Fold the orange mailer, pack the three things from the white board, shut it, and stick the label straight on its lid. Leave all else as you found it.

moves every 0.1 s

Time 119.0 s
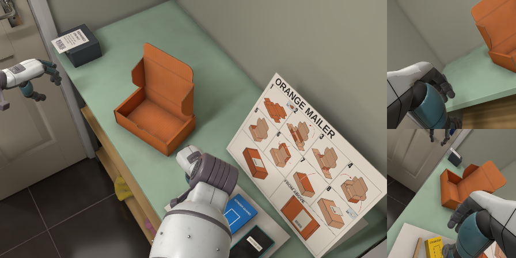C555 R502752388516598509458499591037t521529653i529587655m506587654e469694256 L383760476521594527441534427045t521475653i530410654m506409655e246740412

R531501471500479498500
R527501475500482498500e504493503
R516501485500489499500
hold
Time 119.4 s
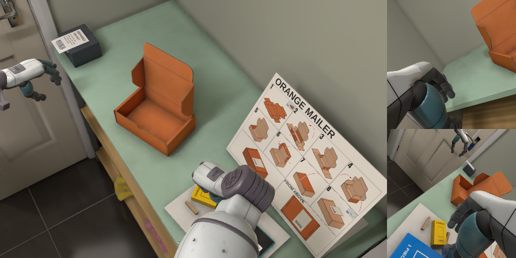C555 R514752377516598514435499576037t521529653i529587655m506587654e471691256 L384759476521594527441534427045t521475653i530410654m506409655e246740412

R500500500
hold
hold
hold
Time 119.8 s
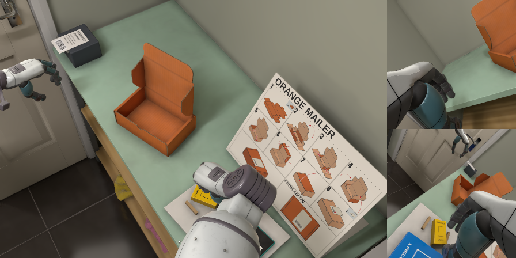C555 R514752377516598514435500576037t521529653i529587655m506587654e471691257 L383760476521594527441534427045t521475653i530410654m506409655e246740412

hold
R501501499 L501499500
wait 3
Ri500501500
Rt500493502i499509502m500493496
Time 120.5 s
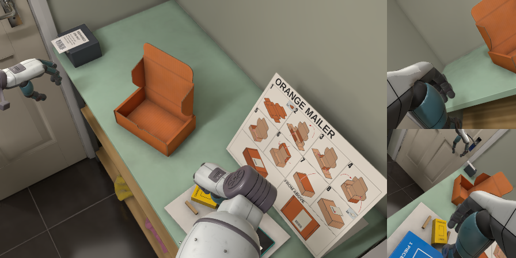C555 R514753377516598514435500576038t521529653i529587655m506587654e471691257 L384759476521594527441534427045t521475653i530410654m506409655e247740412

Rt500479502i497523502m501476479
Rt500466500i494531500m502469458
Rt501466497i494529497m503477447
Rt500476497i495520496m502490465
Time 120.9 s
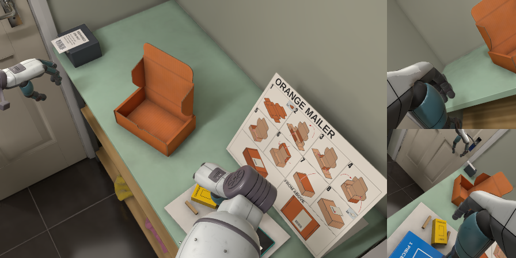C555 R514752377516598514435500576074t521494654i523622655m508554604e471691257 L384759476521594527441534427045t521475653i530410654m506409655e247740412

Ri497511497m501500482
Rm500500494
hold
R501501499501500499500t500506502i500498501m500500498
